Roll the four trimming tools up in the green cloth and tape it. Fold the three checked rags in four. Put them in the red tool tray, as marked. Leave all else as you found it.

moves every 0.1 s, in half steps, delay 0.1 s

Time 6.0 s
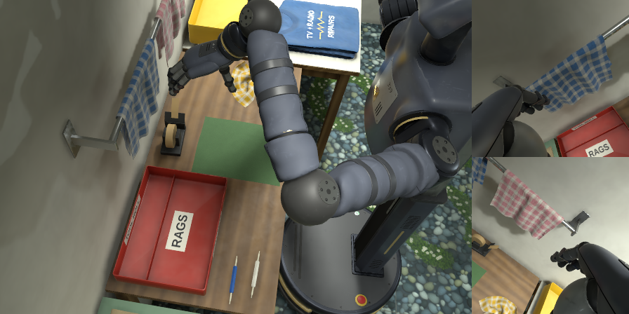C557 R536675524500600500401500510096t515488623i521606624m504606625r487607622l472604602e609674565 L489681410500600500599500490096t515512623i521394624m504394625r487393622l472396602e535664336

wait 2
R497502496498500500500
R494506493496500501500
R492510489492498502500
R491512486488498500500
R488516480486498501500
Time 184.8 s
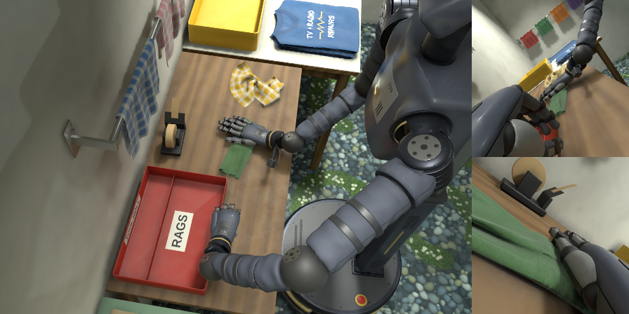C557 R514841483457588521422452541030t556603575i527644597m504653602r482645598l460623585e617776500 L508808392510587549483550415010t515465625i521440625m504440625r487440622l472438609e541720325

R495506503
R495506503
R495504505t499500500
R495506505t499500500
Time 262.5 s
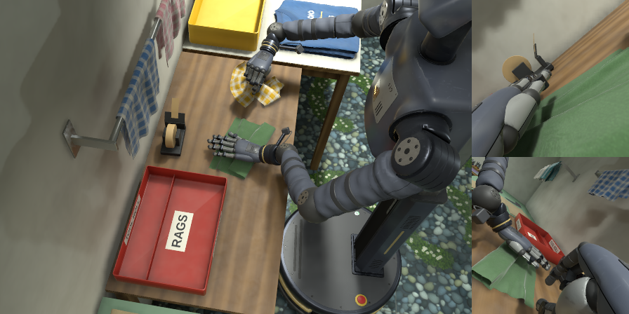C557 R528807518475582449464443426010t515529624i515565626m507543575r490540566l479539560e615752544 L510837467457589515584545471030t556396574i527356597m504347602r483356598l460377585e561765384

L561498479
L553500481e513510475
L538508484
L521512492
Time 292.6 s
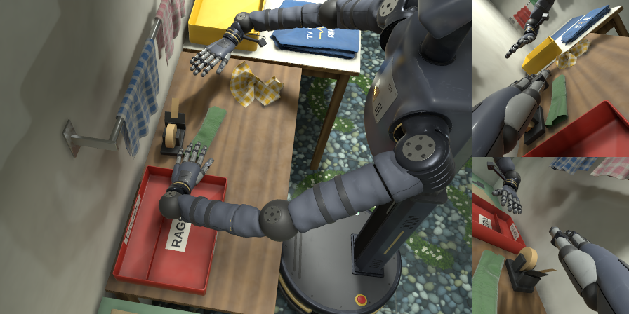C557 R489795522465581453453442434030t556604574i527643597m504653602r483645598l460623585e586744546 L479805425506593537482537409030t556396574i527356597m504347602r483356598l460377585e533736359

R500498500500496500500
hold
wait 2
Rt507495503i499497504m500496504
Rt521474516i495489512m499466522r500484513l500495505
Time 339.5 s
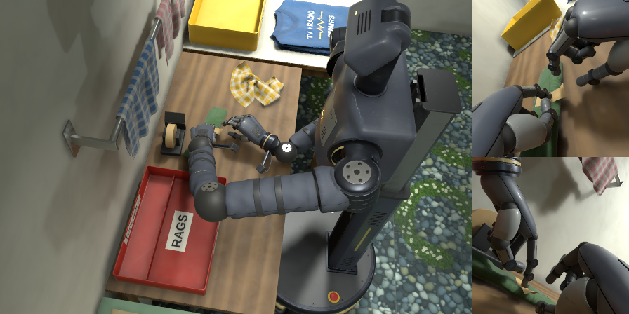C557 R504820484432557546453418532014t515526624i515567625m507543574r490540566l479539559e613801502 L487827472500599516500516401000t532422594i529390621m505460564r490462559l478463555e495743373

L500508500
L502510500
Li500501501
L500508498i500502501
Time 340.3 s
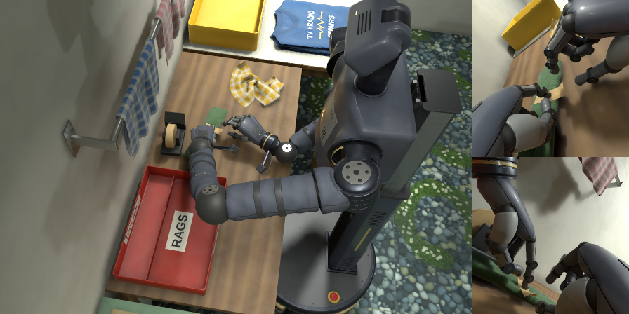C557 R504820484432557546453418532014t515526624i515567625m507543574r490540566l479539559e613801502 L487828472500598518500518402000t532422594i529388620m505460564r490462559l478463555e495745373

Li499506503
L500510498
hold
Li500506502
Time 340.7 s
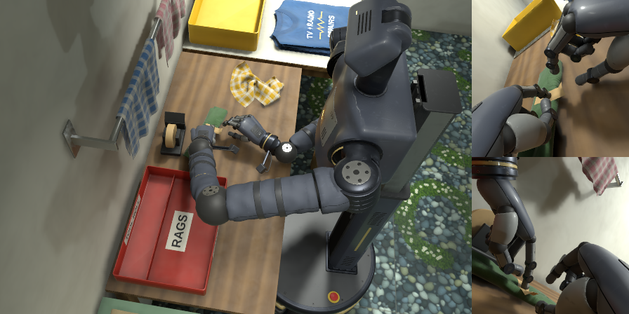C557 R504820484432557546453418532014t515526624i515567625m507543574r490540566l479539559e613801502 L487828472500598518500518402000t532422594i528388621m505460564r490462559l478463555e496745373

Li500507502
hold
hold
L500496500496500501500i500507503
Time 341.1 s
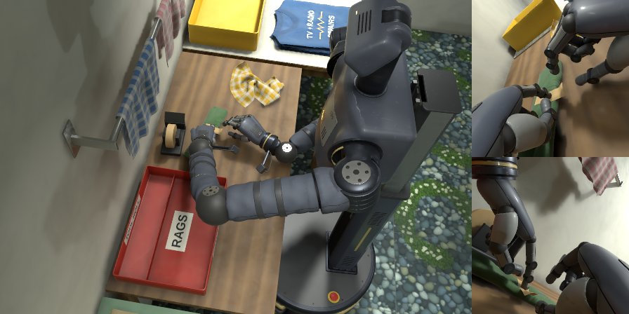C557 R504820484432557546453418532014t515526624i515567625m507543574r490540566l479539559e613801502 L487828473500598518500518402000t532422594i529389621m505460564r490462559l478463555e496746372

L500490498494500501500
L500490498i500506502
L502492498
L507496494498500500500i500501500
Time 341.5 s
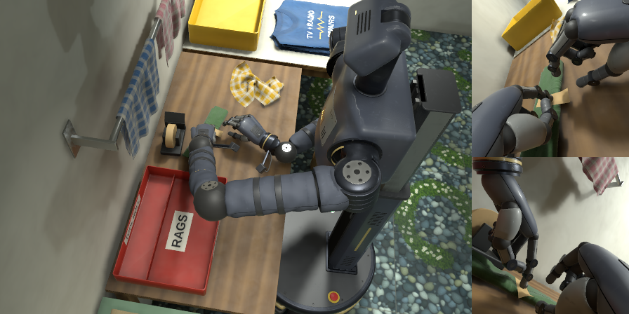C557 R504820485432557546453418532014t515526624i515567625m507543574r490540566l479539559e613801502 L487826472500599516500516401000t532422594i529395623m505460564r490462559l478463555e495742373

L513500491i500496499
L511506496i500495498
L506512499i500496498
hold
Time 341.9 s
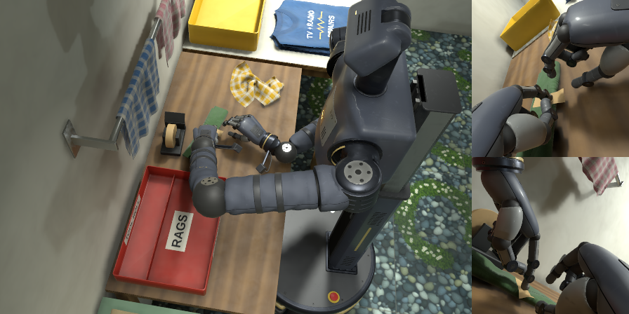C557 R504820484432557546453418532014t515526624i515567625m507543574r490540566l479539559e613801502 L489827471500599516500516401000t532422594i529392622m505460564r490462559l478463555e494739375

L500504498i500499500
Li500499500
hold
hold
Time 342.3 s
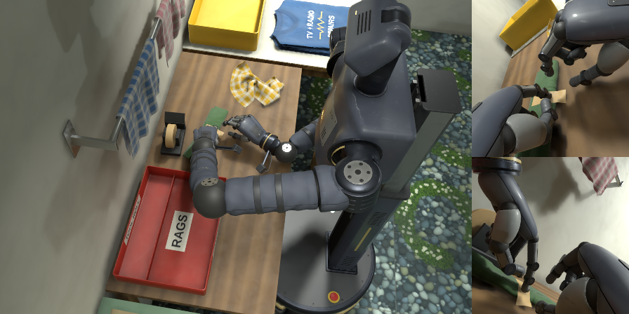C557 R504820484432557546453418532014t515526624i515567625m507543574r490540566l479539559e613801502 L489828471500599516500516401000t532422594i529389621m505460564r490462559l478463555e494740374

L500504500i499501501
L500506500
L498506500
L498506500
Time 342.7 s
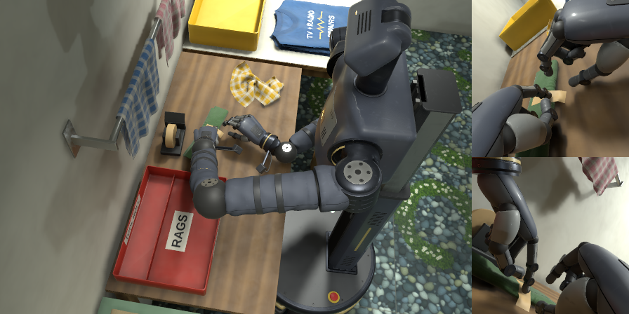C557 R504820484432557546453418532014t515526624i515567625m507543574r490540566l479539559e613801502 L489828471500599516500516401000t532422594i529388621m505460564r490462559l478463555e494740374

L498508500i499503501
hold
hold
Li499504501
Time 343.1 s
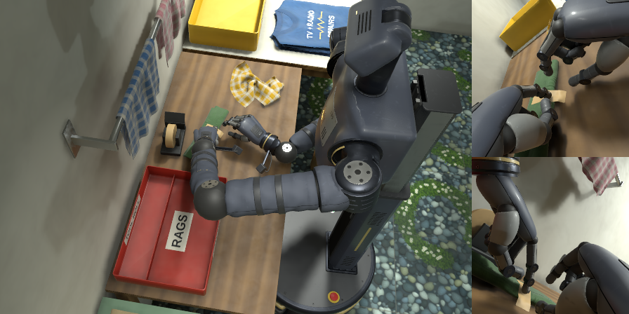C557 R504820484432557546453418532014t515526624i515567625m507543574r490540566l479539559e613801502 L489828471500599517500517401000t532422594i529388621m505460564r490462559l478463555e494741374

L498508500i498505502
hold
L498508498i498505502
Li498506502
hold
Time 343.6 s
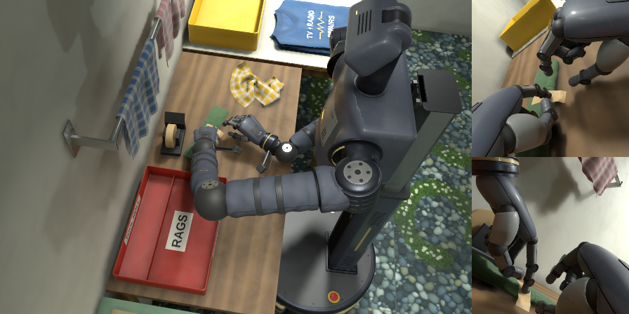C557 R504820484432557546453418532014t515526624i515567625m507543574r490540566l479539559e613801502 L489828471500599517500517401000t532422594i529388621m505460564r490462559l478463555e495742373

Li498506502
Li498506502
hold
L498500500500500500500i498506502
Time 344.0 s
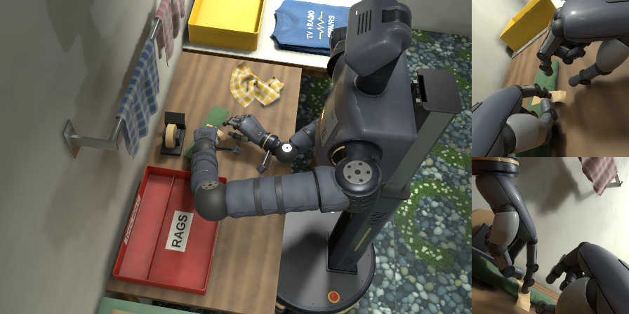C557 R504820484432557546453418532014t515526624i515567625m507543574r490540566l479539559e613801502 L489828471500598517500517402000t532422594i529389621m505460564r490462559l478463555e495742373

L498498498498500500500
L498496498494498499500
L496484499i499504502
L495470497
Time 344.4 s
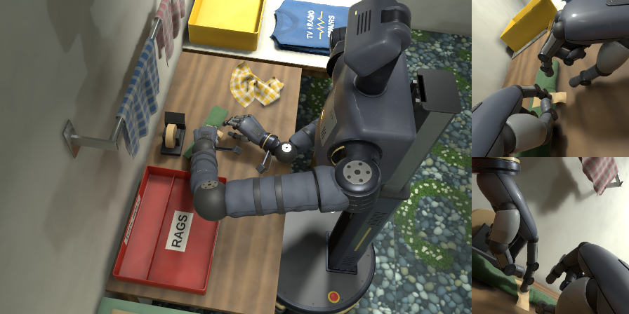C557 R504820484432557546453418532014t515526624i515567625m507543574r490540566l479539559e613801502 L489828471500599517500517401000t532422594i528392622m505460564r490462559l478463555e494740374

L492462491i500499500
L489462486i501496498
L483466479
L478468472i501497499
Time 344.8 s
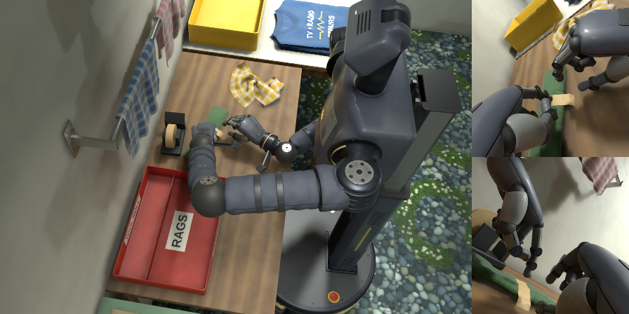C557 R504820484432557546453418532014t515526624i515567625m507543574r490540566l479539559e613801502 L487820469500599515500515401000t532422594i528392622m505460564r490462559l478463555e494734370

L474474464
L476480464
L482488471
L486494482
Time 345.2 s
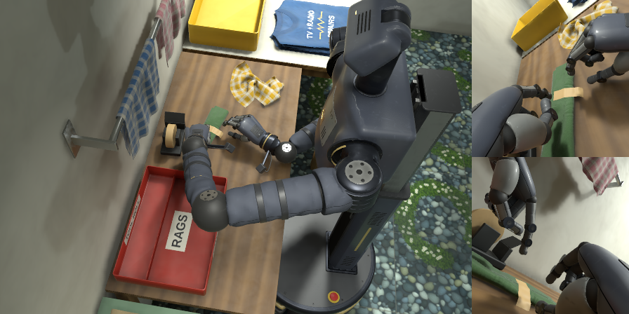C557 R504820484432557546453418532014t515526624i515567625m507543574r490540566l479539559e613801502 L482815462500599515500515401000t532422594i529390621m505460564r490462559l478463555e495735361

L492498491
hold
hold
hold
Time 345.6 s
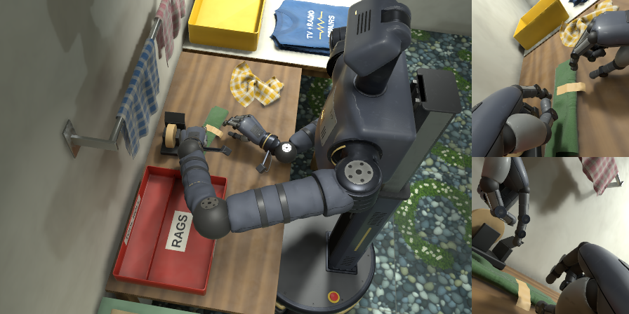C557 R504820484432557546453418532014t515526624i515567625m507543574r490540566l479539559e613801502 L480814460500599515500515401000t532422594i529390621m505460564r490462559l478463555e495736360

hold
L506502507
L513504516
L522510526
L526516536502500500500
L524524536
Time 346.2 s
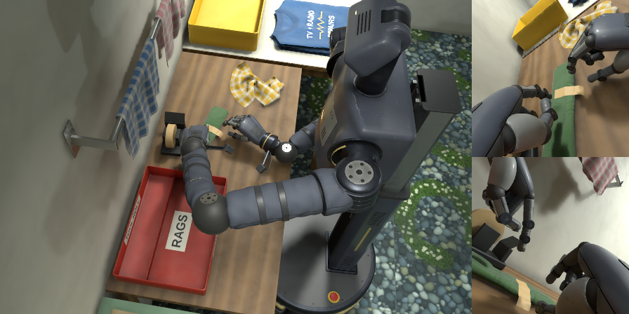C557 R504820484432557546453418532014t515526624i515567625m507543574r490540566l479539559e613801502 L483815463500599515500515401000t532422594i529390621m505460564r490462559l478463555e494734363

L521530532502500500500
L513536526
L508538519
L506532511
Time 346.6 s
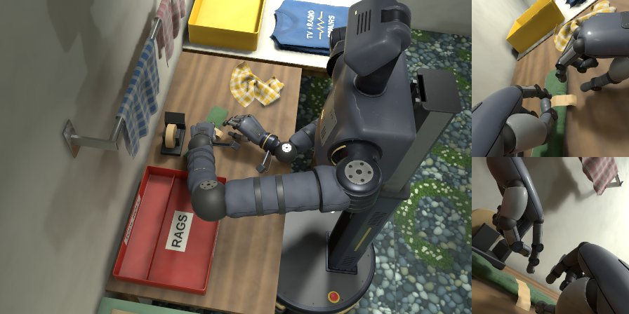C557 R504820484432557546453418532014t515526624i515567625m507543574r490540566l479539559e613801502 L487822470500599517500517401000t532422594i529390621m505460564r490462559l478463555e494737371

L503522505
L500512502
hold
hold
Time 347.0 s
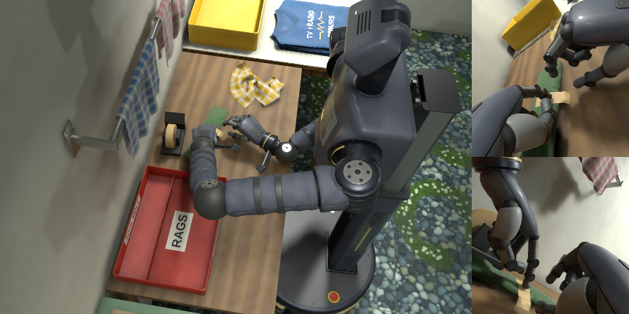C557 R504820484432557546453418532014t515526624i515567625m507543574r490540566l479539559e613801502 L488827472500599517500517401000t532422594i529390621m505460564r490462559l478463555e494741374

hold
L500500500
L500504500
L500508500
L500512500
L498512500
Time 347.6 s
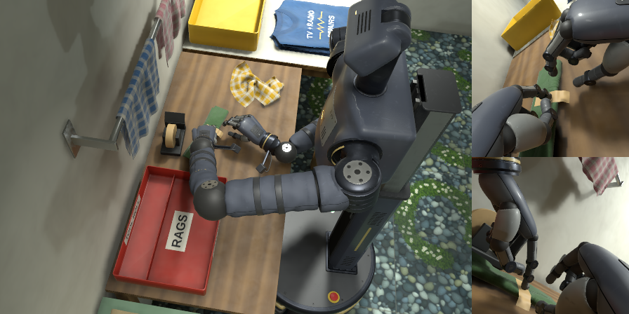C557 R504820484432557546453418532014t515526624i515567625m507543574r490540566l479539559e613801502 L488828472500599517500517401000t532422594i529390621m505460564r490462559l478463555e495742373

L494512501500500500500
L492510502i500502501
L492508502i500503501
L492506502
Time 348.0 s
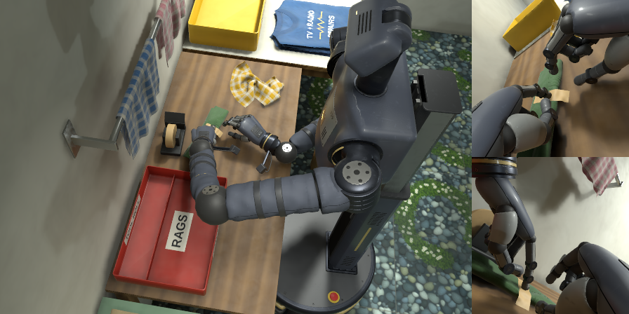C557 R504820484432557546453418532014t515526624i515567625m507543574r490540566l479539559e613801502 L487828472500598519500519402000t532422594i529388621m505460564r490462559l478463555e495745372

L492508502i499504501
L490508502
L490506502
L490506500i498504502
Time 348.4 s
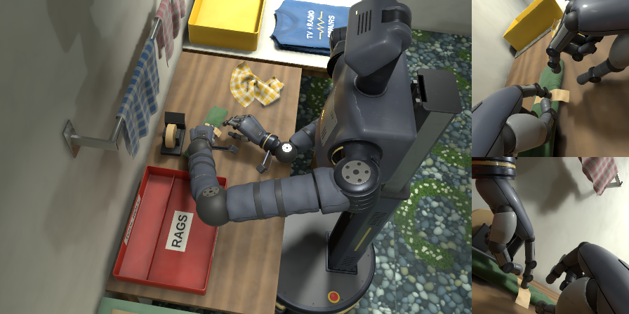C557 R504820484432557546453418532014t515526624i515567625m507543574r490540566l479539559e613801502 L486828473500598519500519402000t532422594i530389620m505460564r490462559l478463555e496747372

L490506500
L488506502i498505502
L488508502
L490508500i498506502
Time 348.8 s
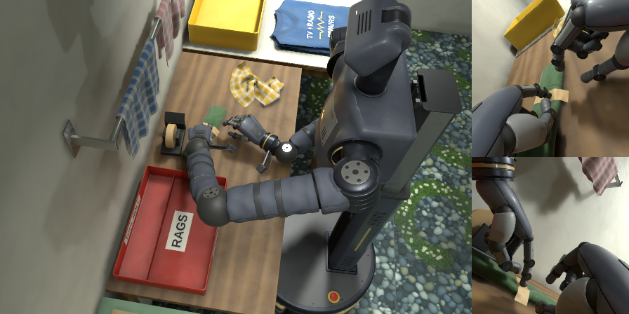C557 R504820484432557546453418532014t515526624i515567625m507543574r490540566l479539559e613801502 L484828473500598518500518402000t532422594i529389621m505460564r490462559l478463555e496748373

L490508500
L490508500i497506503
L492510500
hold
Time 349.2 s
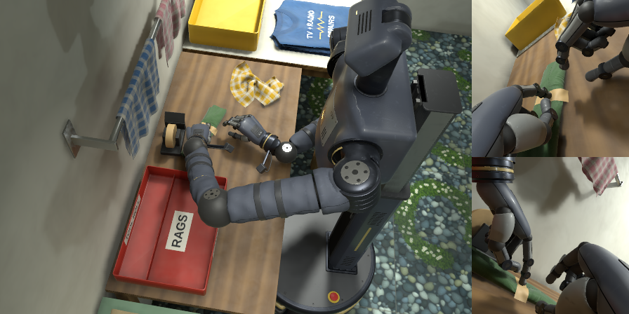C557 R504820484432557546453418532014t515526624i515567625m507543574r490540566l479539559e613801502 L482828474500598519500519402000t532422594i529388621m505460564r490462559l478463555e497750373

Li498508503
Li499509503
Li500509503
Li500509503
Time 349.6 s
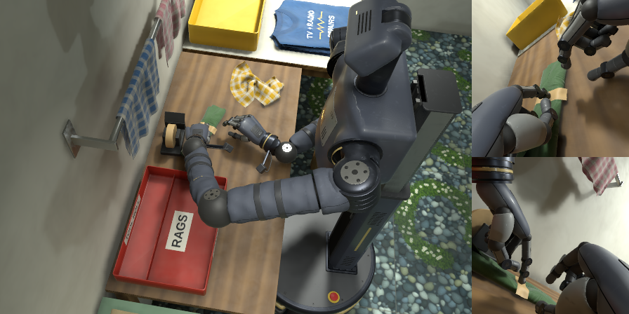C557 R504820484432557546453418532014t515526624i515567625m507543574r490540566l479539559e613801502 L482828474500598519500519402000t532422594i527388621m505460564r490462559l478463555e497750373

Li500509503
Li500510503
hold
hold
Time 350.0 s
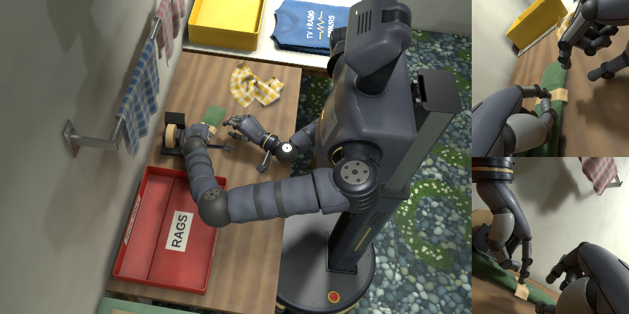C557 R504820484432557546453418532014t515526624i515567625m507543574r490540566l479539559e613801502 L482828474500598519500519402000t532422594i529389621m505460564r490462559l478463555e497750373

hold
hold
Li498510503
hold
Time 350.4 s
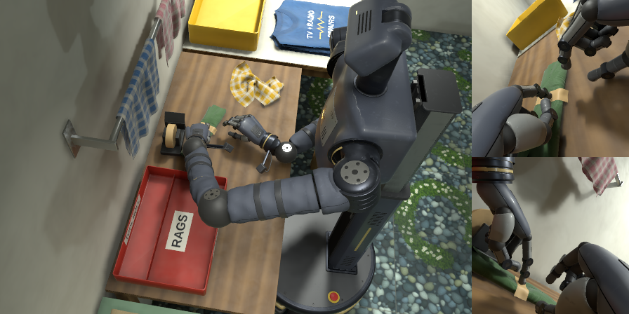C557 R504820484432557546453418532014t515526624i515567625m507543574r490540566l479539559e613801502 L482828474500598519500519402000t532422594i529390621m505460564r490462559l478463555e497750373

hold
L497510495
Rt500501500
R498502500500498498500t500505499i500496499m500500499r500500499l500500499
R498504500497498496500t500503500i500498500m500500501r499500500l500500501 L499510496
R496508501497496495500t500502500m499500500r500500499l501500500
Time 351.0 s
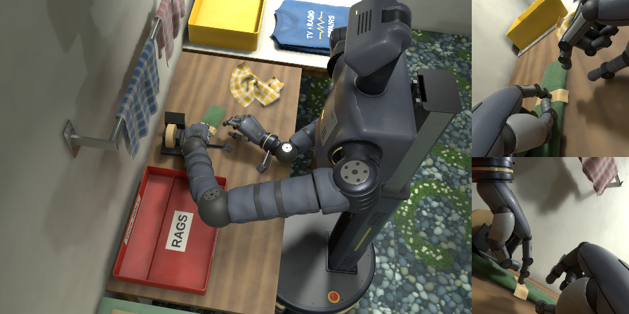C557 R504820484432557546453418532013t515527624i515566625m507543574r490540566l479539559e613801503 L482828474500598519500519402000t532422594i529390621m505460564r490462559l478463555e497750373

R494510499496494493500t500503500i500498500m500500498r500501498l501501498
R490512500496492491500t500503500i500497500m500500501r501500500l501500500 L499508496
R486510503494490491500t500503500m500500501r500500501l500500501
R484510503494490491500t500503501i500497501
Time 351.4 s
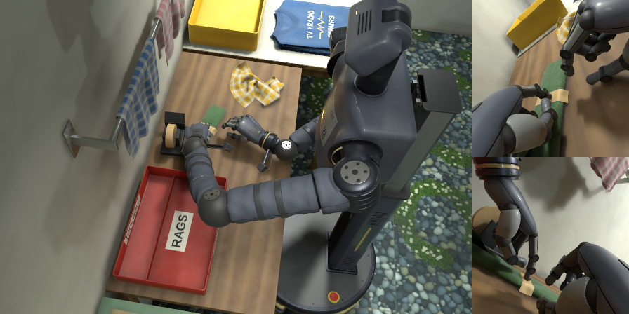C557 R503822484433562541447422532007t515531624i515564625m506543573r490541565l479539558e613801504 L482828474500598519500519402000t532422594i529391621m505460564r490462559l478463555e497749373

R482510504494492491500i500497500 L497510496
R476510505497494495500t500504500i501496500
R473508508t500506500i501495500 Li498508503
R477506507 L499508496
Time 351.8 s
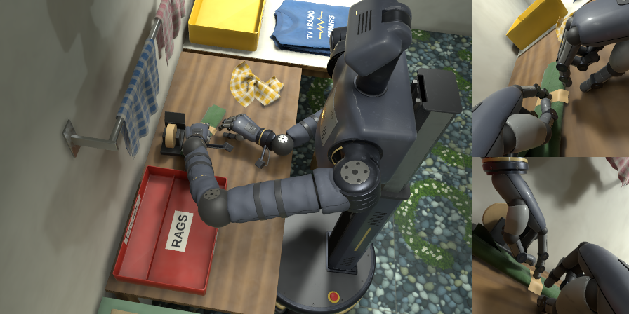C557 R499824485434567535441426532002t515534625i516560625m506543574r490540566l479539560e612801506 L482828474500598519500519402000t532422594i529391621m505460564r490462559l478463555e497749373

R485504505t500505500i500495500
R492502502t500505500i500495500 L499510496i499508503
Ri500495500
Rt500504499i501496499 L499508496
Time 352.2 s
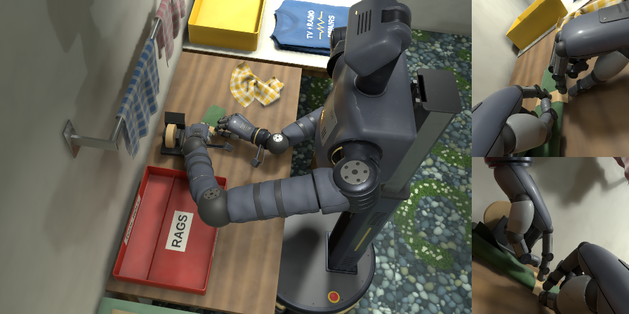C557 R495825486434567535441426531000t515541625i516555626m506543574r490540566l479539560e609802506 L482828474500598519500519402000t532422594i528390622m505460564r490462559l478463555e497749373

Rt500508497i501493497m500500497r500500497l500500498
Rt500507498i501494498 Li500507502
Rm500500497r500500497l501500497
Rm500500497r500500497
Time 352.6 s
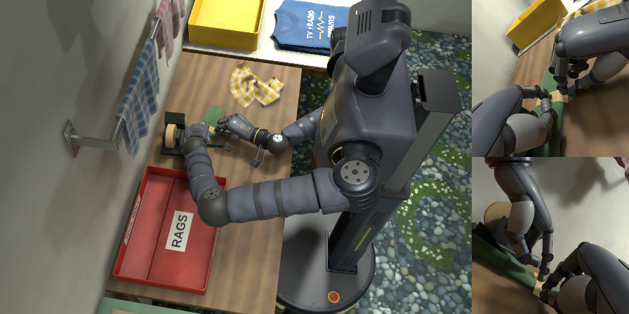C557 R495825486434567535441426531000t515542624i516553626m506543572r490540564l479539558e609802506 L482828474500598519500519402000t532422594i528391622m505460564r490462559l478463555e497749373

R498500500r500501498l500501498
R495502503t501505498i501495498m500500498r500501498
R493502504
R493502504 Li499506502
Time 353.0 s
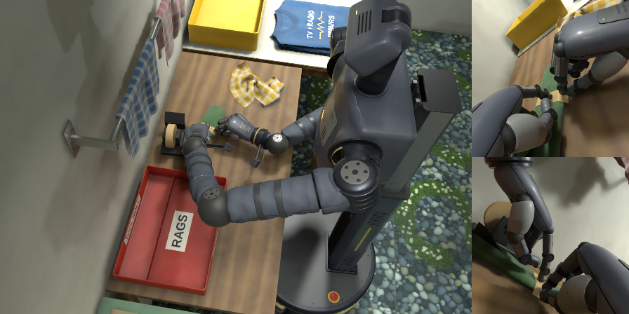C557 R495825486434567535441426531000t515542625i516553626m506544569r490541561l478540555e609802506 L482828474500598519500519402000t532422594i529391622m505460564r490462559l478463555e497749373

R494500501i501496499
R494500501t500504498
R492502502 Li498506501
R493502504
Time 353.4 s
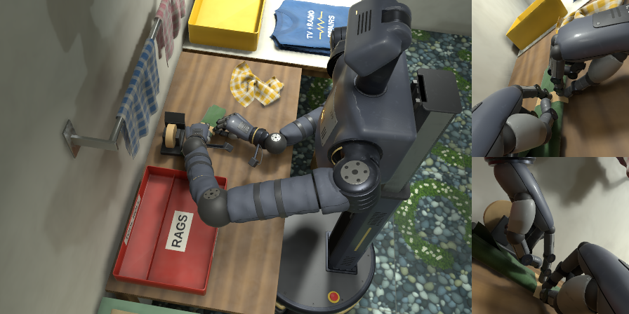C557 R494825486434567535441426531000t515543624i517554626m506543568r490541561l478540555e608802506 L482828474500598519500519402000t532422594i529391622m505460564r490462559l478463555e497749373

R495500503
R494500501t500507498i500494498m500500499l500500499
Rr500500499
R498502500i501494498m500501498 L499508496
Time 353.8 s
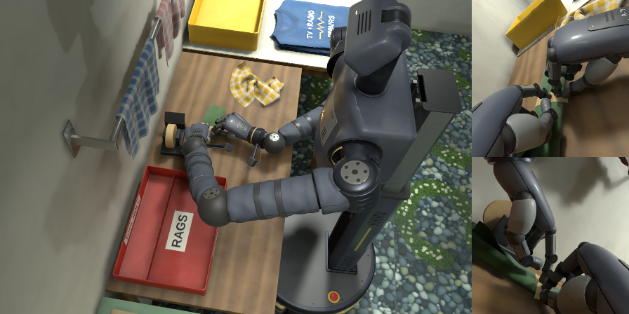C557 R493825487434567535441426531000t515542624i517553626m506543568r490541561l478540555e607802506 L482828474500598519500519402000t532422594i528391621m505460564r490462559l478463555e497749373

Rr500501499l501500499 Li500506503
L499510496
Ri501493498
Li500506502
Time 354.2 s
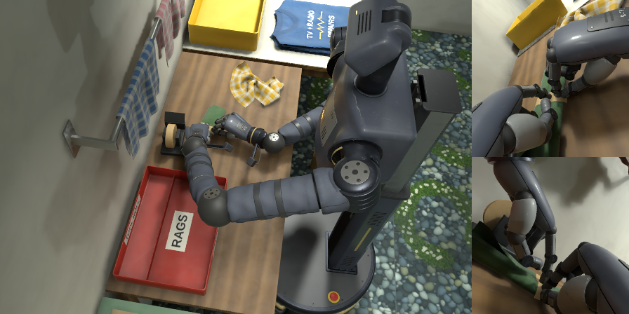C557 R492826487434567535441426531000t515543624i517553626m506544566r490542559l479540554e607802506 L482828474500598519500519402000t532422594i528390621m505460564r490462559l478463555e497749373

L500510498
hold
hold
Li500506502
R502500500t502511497i502490496m500500499r499500499l500501499 L500504498
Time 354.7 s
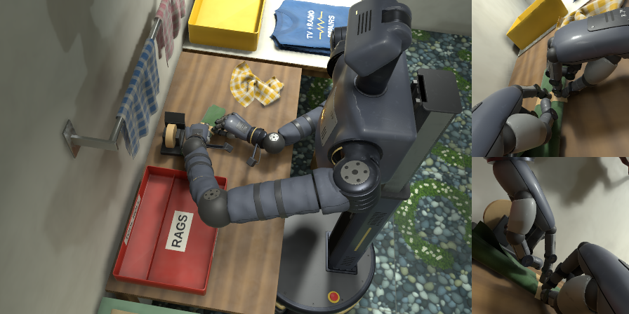C557 R492826487434567535441426531000t514543624i517553626m506544566r490542559l479540554e607802506 L482828474500598519500519402000t532422594i529390621m505460564r490462559l478463555e497749373

R507498496t502512496i502488495m500500498r499501498 L500496498
R515496495m500500498r500501497l500501498 L499482496i500506502
R525490493t502512496m500500498 L499464494498498500500
R527486494500498502500t502510497i501490496m500500499r500500499 L500456490502494502500i500499500
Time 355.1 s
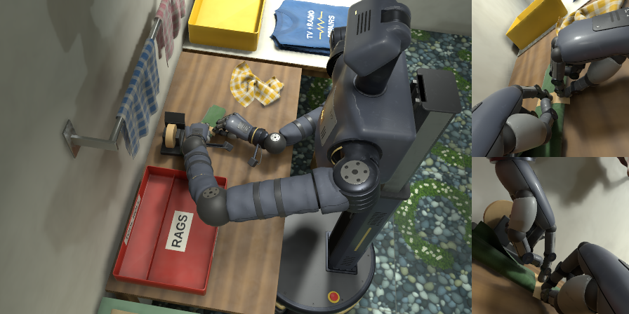C557 R494825486434567535441426531000t514543624i517553626m506544565r490543558l478541552e608802506 L482826474500598518500518402000t532422594i529395623m505460564r490462559l478463555e496747373

R522486500501494504500t502502498i500496498m500499504r500499502l500500501 L502460487505490503500i500495498
R516486507503492505500t501494500i499504500m500499509r500498507l501498506 L504466489508490500500i500495498
R513484512503492505500i499503500m500500506r500499505l500498504e508490517 L508468490510490500500e490382543
R513478522503490505500t501487500i499511500m500500503e512480549 L509468476510486500500e499344574
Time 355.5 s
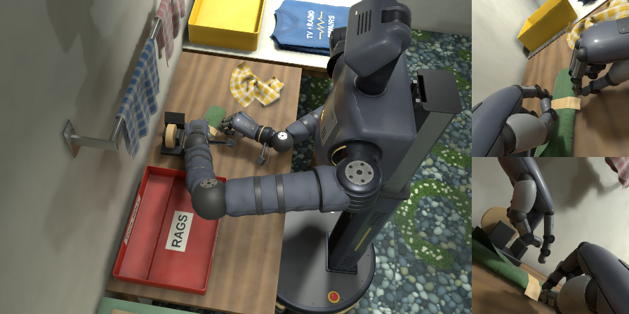C557 R499822486432565533441424529000t514542624i516554625m506543568r490541559l479541554e612800509 L482818472498598521506521403000t532422594i529392622m505460564r490462559l478463555e493735371

R517470533502488508500t500492500i499507500m500500502r500500502l500500502 L502460459511480502500e508372547
R517466543504488509500t500492500i499507500m500500502 L505464452511478504500e509432492
R514462548504488509500i499505500m500500502r500500502 L507466445513480503500e506464458
R509466543504490507500t500493500i499507500m500500502r500500502l500500502 L506474450511484502500e504484448
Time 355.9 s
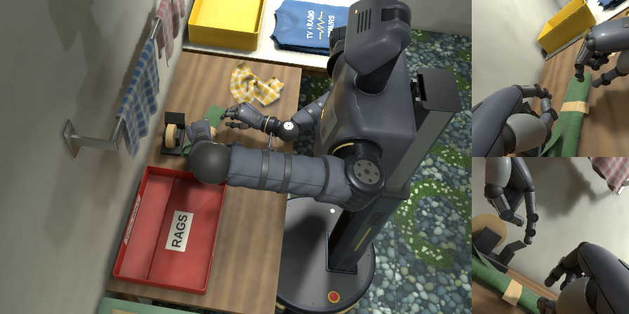C557 R502816493426561529444421522007t515531624i515562625m506544573r490541564l478539557e616794521 L484810465493595529518530406000t532422594i529391621m505460564r490462559l478463555e494710379

R506476531501494504500i500506500 L505484466506490501500e503494454
R502486520500496502500r500499501 L505492485504494501500
Rr500499501 L503496495502498500500
hold
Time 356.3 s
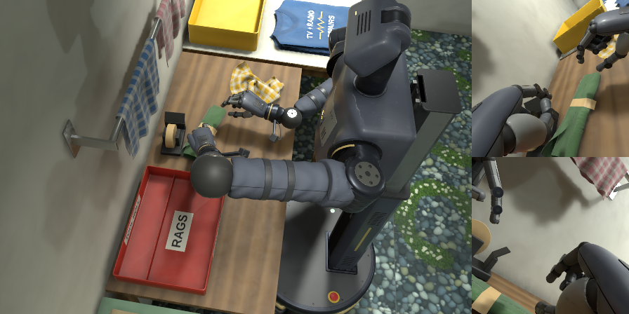C557 R503810500422558525445418518017t515524624i515570625m506544575r490540566l478539559e618788532 L485806457489593534526536410000t532422594i529391621m505460564r490462559l478463555e495707370

hold
R500500500
Lt500503503m500500501
Lt499517517i498501501m500502513r500500501
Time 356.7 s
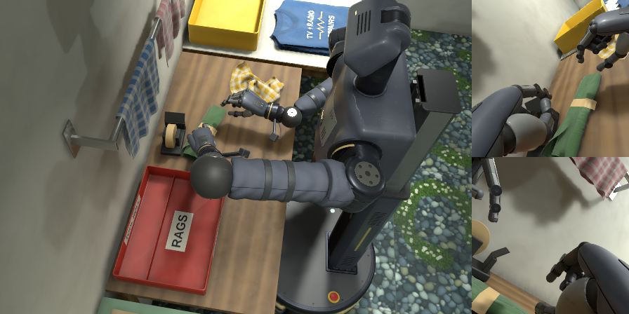C557 R503810499422558525445418518018t515524624i515570625m506544575r490540566l478539559e618788531 L485806457490593534526536410000t532422594i529391621m505460564r490462559l478463555e495707370

Lt494544530i496502502m500487543r500500502l500500501
Lt489569527i496503503m500453557r500499505l500499503
Lt486568512i497504502m501441543l501499502
Lt488548500i498502501m501452517l501500502
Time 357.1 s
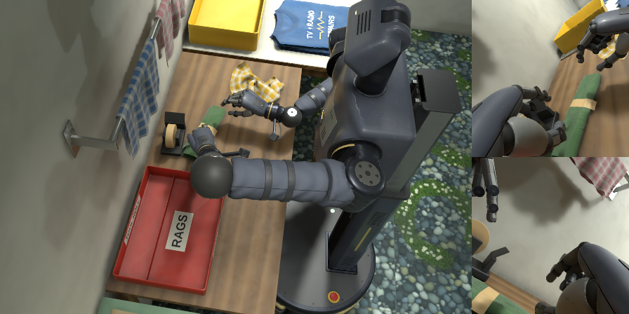C557 R503810500422558525445418518018t515524624i515570625m506544575r490540566l478539559e618788532 L485806457490593534526536410028t527463624i525392623m505448608r490462561l478463556e495707370

Lt493525496m501474502r500499502l501500501
Lm500487499
Lt499504499m500493500l500499501
Lm500497500r500499501
